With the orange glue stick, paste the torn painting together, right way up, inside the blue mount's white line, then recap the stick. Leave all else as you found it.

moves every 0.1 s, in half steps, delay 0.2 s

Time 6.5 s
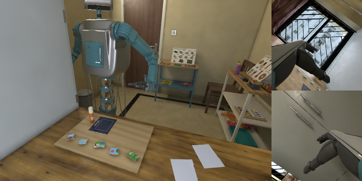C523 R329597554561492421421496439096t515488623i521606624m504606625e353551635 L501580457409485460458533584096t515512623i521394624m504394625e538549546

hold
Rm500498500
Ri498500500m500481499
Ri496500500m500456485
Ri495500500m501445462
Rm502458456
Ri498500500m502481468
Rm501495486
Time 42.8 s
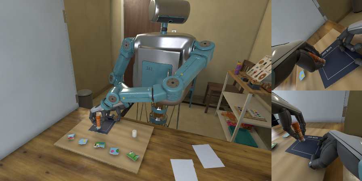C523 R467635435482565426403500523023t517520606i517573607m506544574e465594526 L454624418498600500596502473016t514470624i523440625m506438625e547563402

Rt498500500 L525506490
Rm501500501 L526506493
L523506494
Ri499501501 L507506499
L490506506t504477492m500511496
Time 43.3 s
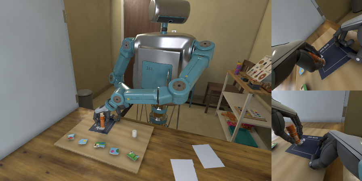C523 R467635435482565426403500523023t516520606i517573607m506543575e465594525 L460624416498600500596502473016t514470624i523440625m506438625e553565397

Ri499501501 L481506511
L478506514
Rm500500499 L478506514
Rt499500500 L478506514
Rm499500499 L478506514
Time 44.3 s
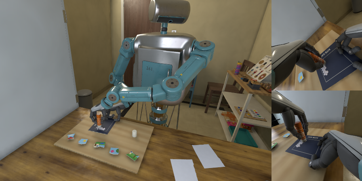C523 R467635435483565426403500523023t516520606i516573608m506544574e465594525 L453624420498600500596502473016t515470624i523439625m506439625e547564403

L528506494e524500478
L528506494
L529506492
L527506495
L511506501
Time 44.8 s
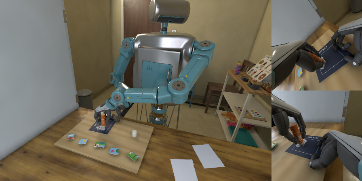C523 R467635435483565426403500523023t516520606i516573608m506544574e465594525 L460624419498600500596502473016t515470624i523439625m506439625e553565398

Rt500500501 L491506509
Rt500499500 L480506513
R500508500 L475506514
L475506514
L475506514
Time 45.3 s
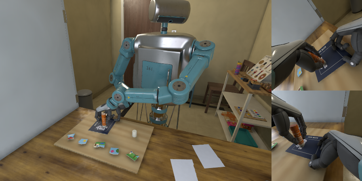C523 R467635435482565426403500523023t516520606i516573608m506544574e465594525 L460624421498600500596502473016t515470624i523440625m506439625e553565398

L477506515
Rt500500501i499502501 L478504514
L485498508
L494492504
L497492501
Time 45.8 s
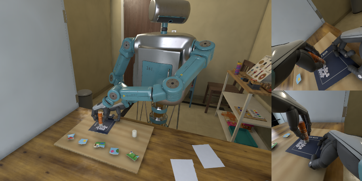C523 R467635435482565426403500523023t517520606i517573607m506544574e465594525 L454624424498600500596502473016t515470624i523440625m506439625e547564403

hold
hold
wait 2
R500504500t500500499 L505488498502496501500
R500502500 L513476495505490503500
L528472489511480505500e540498459
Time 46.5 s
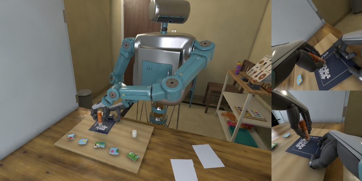C523 R467635435483565426403500523023t517520607i517573607m506544574e465594525 L453623424498600500596502473016t515470624i523439625m506439625e547564403

L542476487516472508500e559508453
R500502500t500500501 L559480484523462511500
R500500500 L570482481529452514500
R501492498502498501500 L577486480531448515500
R501482494503494499500t499498500i498504501 L579488479532446516500
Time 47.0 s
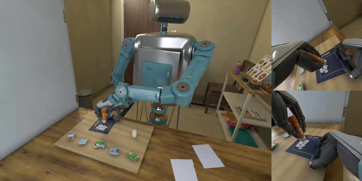C523 R467634435483565426403500523023t517520606i516574608m506544574e465594525 L462617422491599510599510494016t515470624i523439625m506439625e559566394

R502472483506486501500t499497500i499502500 L579490479532446516500
R503470470511476501500i500501499 L581490480532446516500
R506474456517462502500e457482474 L580490482532446516500
R508478444521452502500e447476463 L579490483532446516500
R508482435525446503500e445474453 L579490483532446516500
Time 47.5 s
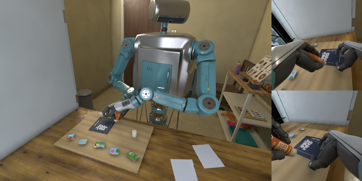C523 R468630432490569428401499513027t516518607i516577608m506544574e461593524 L482613417467590528588518545016t515470624i523439625m506439625e590582396

R511486427527442504500e448472443 L579492483531446515500
R512490426528440507500e452470434 L577492484529448514500
R512492426527440509500e457468428 L569492487527452513500
R514494427525440512500e466466423 L559494489525458512500
R515494425523440516500e473464418 L546496492520468510500
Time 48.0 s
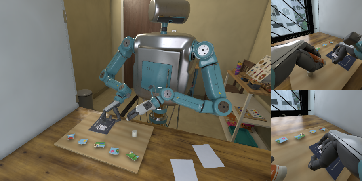C523 R471626415517583448406497465028t516517607i516577608m506544574e448586511 L502610413441575529553510584016t515470624i523439625m506439625e615591413

R516496426522440520500e480462414 L527496495511482505500t501477492i498512496m500511495
R516498426521440521500e487460413 L510500498504492502500
R516498426518440522500e496458413
R518498427515440523500e504458415
R519498429510442525500e512458417
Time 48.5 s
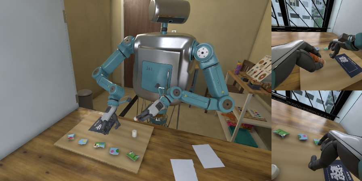C523 R476625396523595479438498421028t516517607i516577608m506544574e442576489 L511608411429567523531500595016t515470624i523439625m507439625e625592423

R520500432507444526500
R517504442506450523500
R515510452506458519500
R509516464505470513500
R506516478502480510500
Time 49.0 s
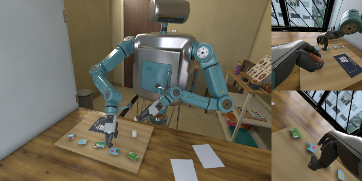C523 R480626379507600497485498401028t516517607i516577608m506544574e446566468 L511608411429567523531500595016t515470624i523439625m507438625e625592424

R503512490
hold
hold
hold
R499506502500498500500
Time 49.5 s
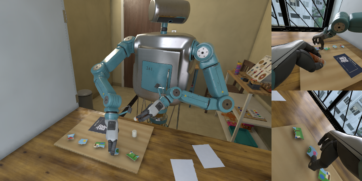C523 R481629374500600500501500400028t516517607i516577608m506544574e450564462 L511608411429567523531500595016t515470624i523439625m507438625e625592424

R499512502
R497516501500498500500
R500518500500498500500
R500518500
R500514500 Lt503477492
R500510500
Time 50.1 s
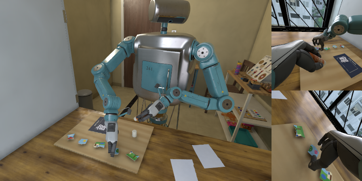C523 R481632374500600500503500400028t516517607i516577608m506544574e451565462 L511608411429567523531500595016t515470624i523439625m507438625e625592424

R500508500
hold
hold
Rt501503500i501497500
Rt501506500i501495500
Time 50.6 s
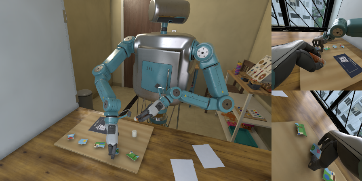C523 R481634374500600500503500400028t516517607i516577608m506544574e452566462 L511608411429567523531500595016t515470624i523439625m507439625e625592424

hold
Ri500495500
Ri500495500
Rt500499500i500498500
Rt499498499i500499499
Rt499500499i500499499m501500497
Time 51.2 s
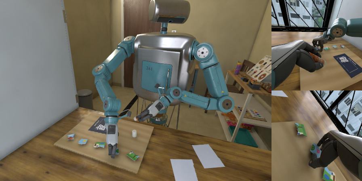C523 R481634374500600500503500400020t517522607i517570608m506544574e452566462 L511608411429567523531500595016t515470624i523439625m507439625e625592424

Rt500503499i500497499
Rt500502500m500500497
Rm500500497
Ri500497499m500500497
Rm500500497
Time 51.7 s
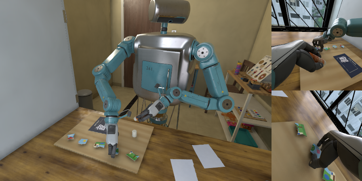C523 R481634374500600500503500400019t516522607i517569607m506544571e452566462 L511608411429567523531500595016t515470624i523439625m507439625e625592424

hold
R500498500
R500494500
R498488504500494500500
R494486513500486500500
R489486523500474500500
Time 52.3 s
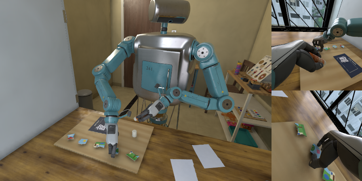C523 R481634374500600500503500400019t516522607i517569607m506544567e451566462 L511608411429567523531500595016t515470624i523439625m507439625e625592424

R486488533500462500500e457472519
R482490542500448500500 Lm499512494
R475492550501438498500
R473492556501434498500
R472490557501432498500
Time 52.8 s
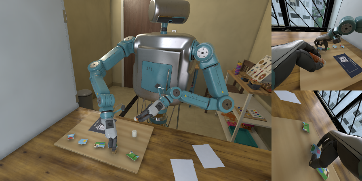C523 R478631381499600500530500405019t516522607i517569607m506544567e443560467 L511608411429567523531500595016t515470624i523439625m507439625e625592424

R474492557501432498500
R476492553501432498500
R480496550501430498500
R481496544500430500500
R483498539500430500500
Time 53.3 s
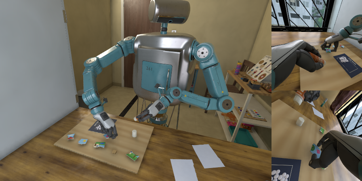C523 R471628395500600500579500439019t516522607i517569607m506544567e436558473 L511608411429567523531500595016t516470624i523439625m507439625e625592424

R484500537500432500500
R483500534500432500500
R483500534502432501500e519488465
R485500531502432501500e522486464
R486500529499432502500e521488466
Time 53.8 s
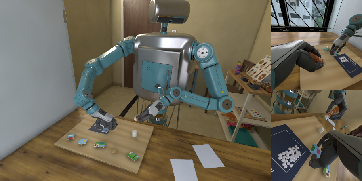C523 R466628406501600499600499496019t516522607i517569607m506544567e439558470 L511608411429567523531500595016t516470624i523439625m507439625e625592424

R489502526500432500500
R490500520500432500500
R492500516501432503500
R494500513501432503500
R495500511500432500500
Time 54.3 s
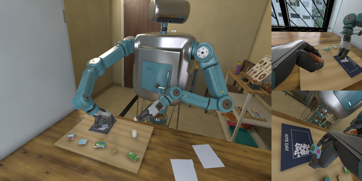C523 R463628413501600500584499555019t516522607i517569607m506544567e445556461 L511608411429567523531500595016t516470624i523439625m507439625e625592424

R495502511500432500500
R495504511500438500500e512488484
R497508510500448500500
R497512505499462502500
R498516504499474502500
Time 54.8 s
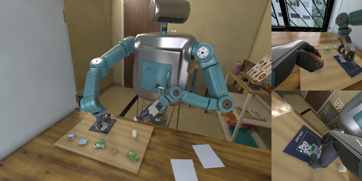C523 R462628416501600500537500593019t516522607i517569607m506544567e450554455 L511608411429567523531500595016t516470624i523439625m507439625e625592424

R501518503500484500500
R501520503
R499516502
hold
hold
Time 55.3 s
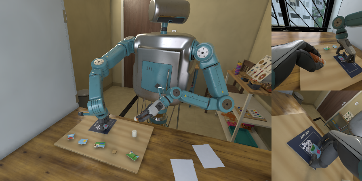C523 R461632417501600500516500599019t516522607i517569607m506544567e452555454 L511608411429567523531500595016t516470624i523439625m507439625e625592424

hold
R499504497
R500506496
R502508496
R500506500
hold
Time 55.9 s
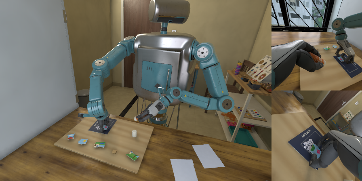C523 R461634417500600500516500599019t516522607i517569607m506544567e454556454 L511608411429567523531500595016t516470624i523439625m507439625e625592424

hold
hold
Rt500501499i500498500
Ri500499500
Rt500499500i500501500
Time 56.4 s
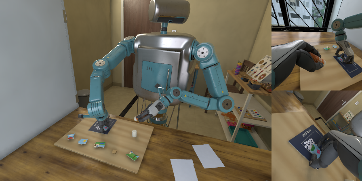C523 R461635417500600500516500599019t516522607i517569607m506544567e454556453 L511608411429567523531500595016t516470624i523439625m507439625e625592424

Rt500498500
Rt500497500i500502499
Rt500497500i500504500m500500502
Rm500500504 Lt501477492i499511496m499511495
Rm500500505
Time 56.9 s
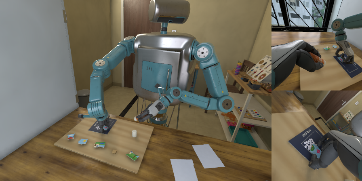C523 R461635417500600500516500599022t516520607i517571607m506544567e454556453 L511608411429567523531500595016t516470624i523439625m507439625e625592424

Rm500500504
R500498500i499501500m500500503
R500496500t500503500i500497500m500500502 Lt502480493i498509497m500510496
Rt501509500i500495500 Lt501484495i498507498m500508497
Rt501510500
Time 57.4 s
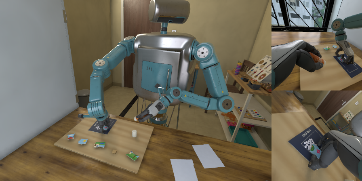C523 R461634417500600500516500599025t516519607i516574607m506543573e454556453 L511608411429567523531500595016t515470624i525440625m506439625e625592424

Ri501495500
Rt500500499i501495500
Rt500499499
Rt500499500
Rt501502500i500499500
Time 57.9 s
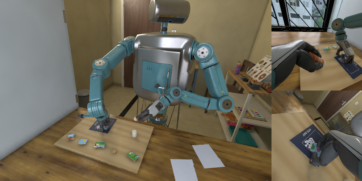C523 R461634417500600500516500599013t517527606i518566608m506543574e454556454 L511608411429567523531500595016t515470624i524439626m506438625e625592424

Rt500501500i500498500m500500499
Rt500501500i500499500m500500501
Rt500501500i500499500m500500499
R500502500i500501500m500500501
R500506500t500501500 Lt502484495i498508497
R500508500
R500510500
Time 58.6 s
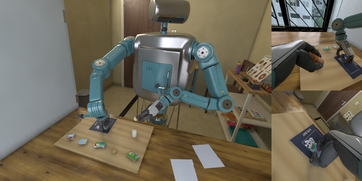C523 R461634417500600500516500599010t518529606i518564607m506543574e454556454 L511608411429567523531500595016t515470624i524439626m506438625e625592424

Ri499500501
hold
Ri499500502
hold
Rt500501500
R501506498500500500500
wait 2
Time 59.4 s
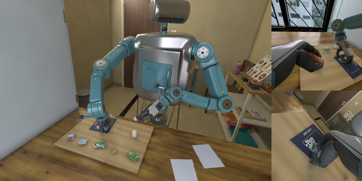C523 R461635417500600500516500599010t517529607i518564607m506543575e455556453 L511608411429567523531500595016t515470624i524439625m506438625e625592424

Ri499500502
R502504501
R502500501t500501499
R501494498500502500500i499501502
R502484496500504500500
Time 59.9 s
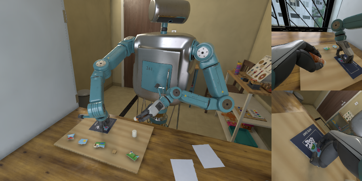C523 R461635417500600501516499599010t517529607i518564607m506543575e455556453 L511608411429567523531500595016t515470624i524439625m506438625e625592424

R504474495500512500500t499495500i499506500
R506468492498524499500t499489502i499511499
R509472487500540500500t498487502i499513499
R515478483500554500500t499490501
R519484480500562500500
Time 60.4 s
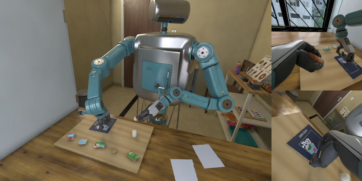C523 R462629415500600500529500596020t517522607i516572609m506543575e453555454 L511608411429567523531500595016t515470624i524439625m506438625e625592424

R520488477500568500500e488498507
R524492469500570500500e489498508
R530494461500570500500e492502507
R537496456500570500500e496508509
R543498450500572500500e498510508
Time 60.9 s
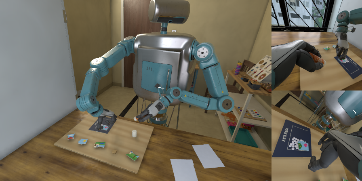C523 R468626409500600500577500564031t516515607i516579608m506543575e451554455 L511608411429567523531500595016t515470624i524439625m506438625e625592424

R548500443498572499500e499510506 Lt503484495m500509496
R552500439498570499500 L500500500
R558500433498570499500
R562500428500570500500
R567500422500570500500
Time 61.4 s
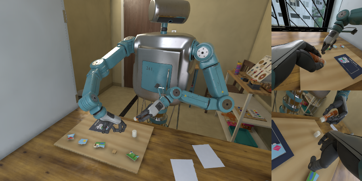C523 R480625394500600500600500504031t516515607i516579608m506543575e451556456 L511608411429567523531500595016t516470624i524439625m506439625e625592424

R571500415497570501500e534498477
R569504418497566501500e541494471
R560506427497558501500 Lt501482495i498509497m499509496
R547514445497544501500 Lt501482494
R532518462497530501500 Lt501481494i498510497
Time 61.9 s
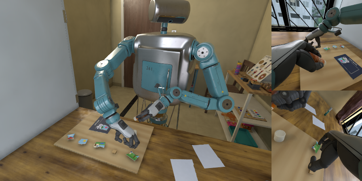C523 R497626374500600501584500446031t516515607i516579608m506543575e459557451 L511608411429567523531500595016t517470624i524439625m507439625e625592424

R519518480499516502500 Lm500510496
R507508490
R502502496500502500500
hold
hold
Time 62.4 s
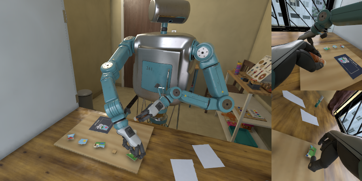C523 R503629367500600500572500431031t516515607i516579608m506543575e468558447 L511608411429567523531500595016t516470624i524439626m506439625e625592424

R499506502
R499512502500502500500
R502516501500504500500
R502518501
R500516500
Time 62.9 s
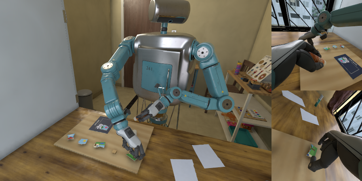C523 R503630367500600500571500429031t516515607i516579608m506543575e468558447 L511608411429567523531500595016t516470624i524439626m506439625e625592424

R500514500
R500510500
R500508500
hold
hold
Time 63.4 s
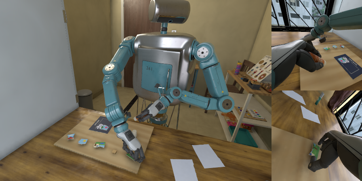C523 R503634367500600500570500429031t516515607i516579608m506543575e470560447 L511608411429567523531500595016t516470624i524439626m506439625e625592424

hold
Rt500505499i500495499
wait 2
Rt501504499i501495500
hold
Rt500500499i500498500m500500499
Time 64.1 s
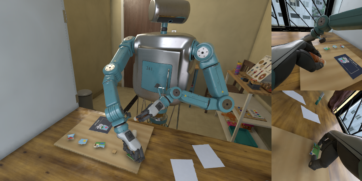C523 R503634367500600500570500429025t516519607i516575607m506543575e471560447 L511608411429567523531500595016t516470624i524439626m506439625e625592424

Rt499501500i500498499m500500497 Lt500481493i498510496
Rt499502500i500497499
Rm500500497
Rm500500497
Rt500503499m500500497
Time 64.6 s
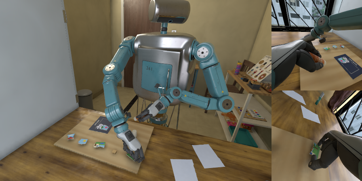C523 R503634367500600500570500429025t516519607i516574608m506543572e471560447 L511608411429567523531500595016t515470624i524440625m506439625e625592424

Rm500500497
hold
hold
R499496502
R496490503500502500500
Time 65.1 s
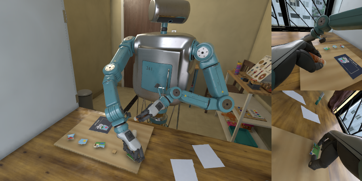C523 R503634367500600500570500429025t516519607i516574608m506544568e471560447 L511608411429567523531500595016t515470624i524440625m506439625e625592424

R488486512500508500500
R475484523499516502500
R457482541500528500500e406472536
R444482559500538500500
R433486576501546498500
